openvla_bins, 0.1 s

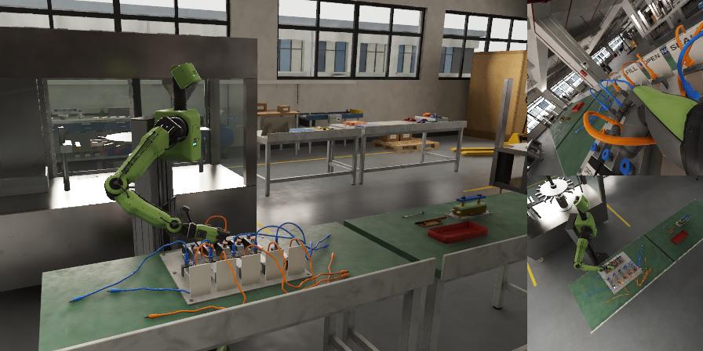R -155 239 1781, 69 10 71, 68 22 -69, 0, tips 17 37 105, 18 57 108, 6 46 63, -10 43 55. Base. Camera 1629, 1 -97 -24

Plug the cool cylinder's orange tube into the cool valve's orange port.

129 129 129 130 131 128 0 128 128 128 128 128 128 128 128 128 128 128 128 128 128 128
